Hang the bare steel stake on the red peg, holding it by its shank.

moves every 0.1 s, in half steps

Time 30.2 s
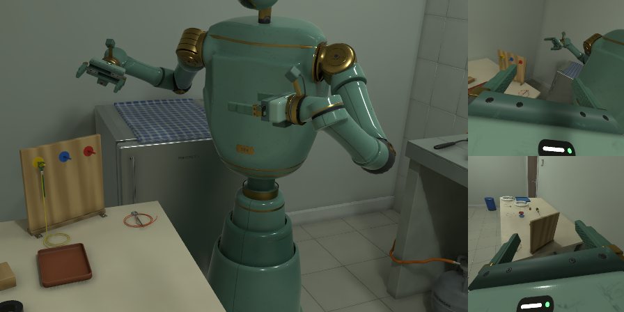C521 R400590637495512401406465500110e455609735 L512578548420507560560498580110e599613558

hold
R500504500 L500504500
R500516500e501522493 L500516500e513506495
R499530498e502542488 L499532498e521518489
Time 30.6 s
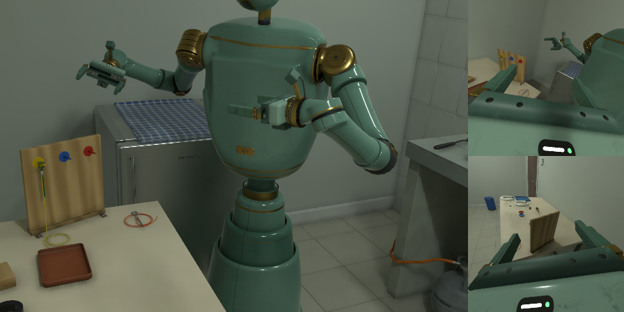C521 R400591637495512401406465500110e455611735 L512579548420507560560498580110e600613558

R499542498e504552485 L499546498e521530489
R499554498e509552485 L501554497502500499500e519536494
R500550500e508548488 L502550499e515538494
R501544502502500499500e506546489 L500544500e512538493
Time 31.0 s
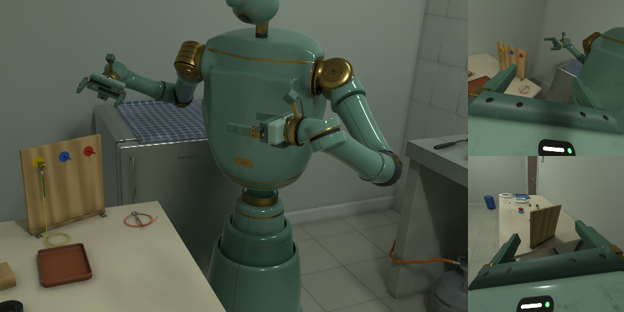C521 R400603637495512401406465500110e457622732 L512591548420507560560497580110e604620556

R500540500e504544490 L500542500e509538492
R500540500e504544490 L500540500e508540492
R502540499e506544489 L501540502e508540492
R500540500e508544488 L501540502e509540492
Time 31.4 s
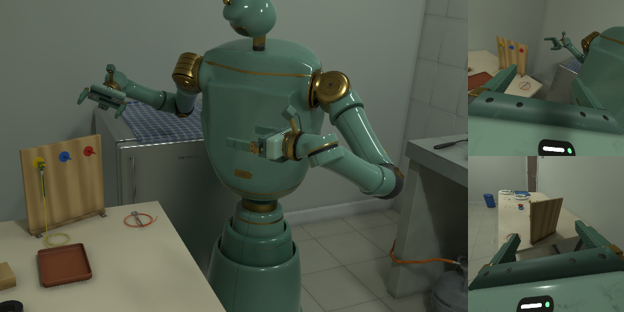C521 R400612637495513401406465500110e458631730 L512600548420507560560497580110e606628555

R501540502e506544489 L503540501e509540492
R501540502498500501500e508544488 L503538501e509540490
R501534502e506544489 L501532502e508538488
R501518502e500534489 L501518502498500501500e506526489
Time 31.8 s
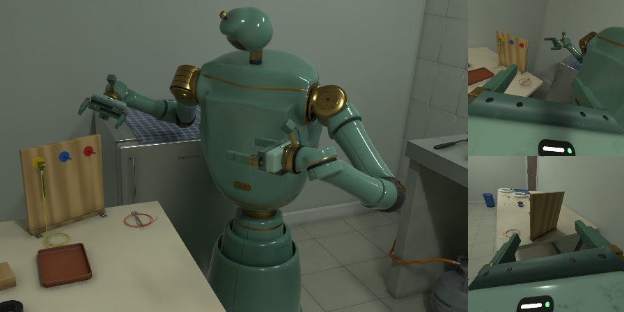C521 R400619637495513401406465500110e459641727 L512608548420507560560497580110e608637552

R501504502 L502504504e504510494
Le504500498
hold
hold
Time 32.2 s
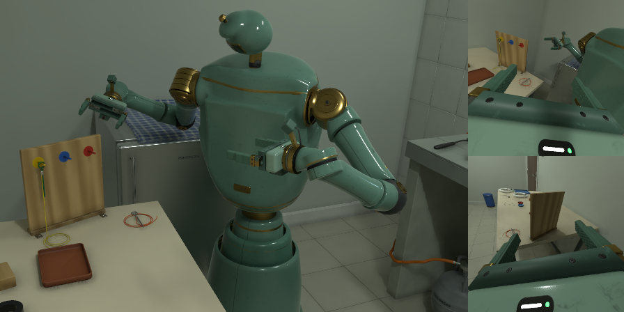C521 R400619637495512401406465500110e459643726 L513607549420507560560498580110e608638551

hold
L483506505494502496500
L462512514488504492500
L439520520483506486500
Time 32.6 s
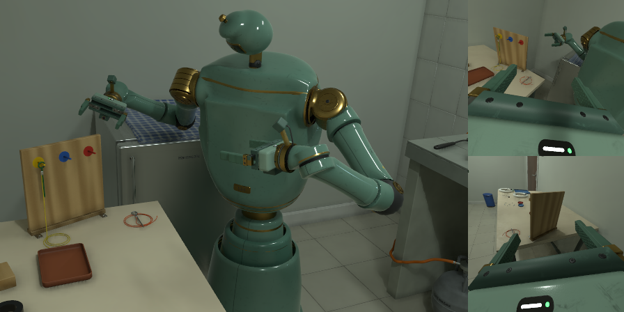C521 R400619637495512401406465500110e459643726 L507609550422513561561500579110e606637549

L423528524477508482500
L414534528474508481500
L410538530474508481500
L411542527474508481500
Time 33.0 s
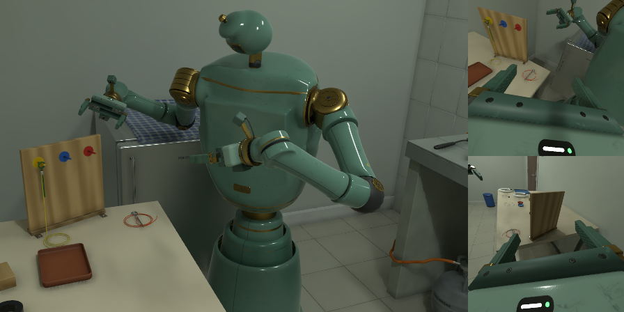C521 R400620637495512401406465500110e459643726 L489617556429535562567505574110e590632541

L413544524474508481496
L413548524474510481500
L415550525474510481490
L415554525474510481500
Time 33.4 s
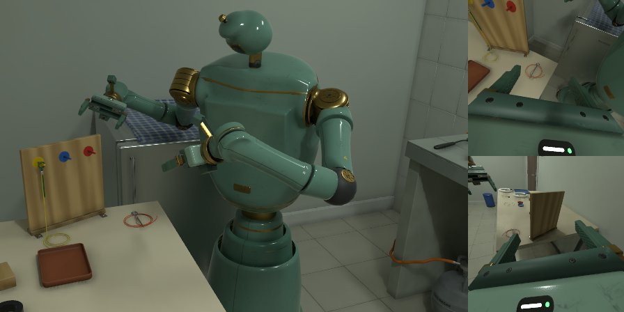C521 R400620637495513401406465500110e459643726 L471627561441555559574508567096e571626537

L417556525476510480489
L421562523476512480500
L425566523474512481490
L433568522474512479500
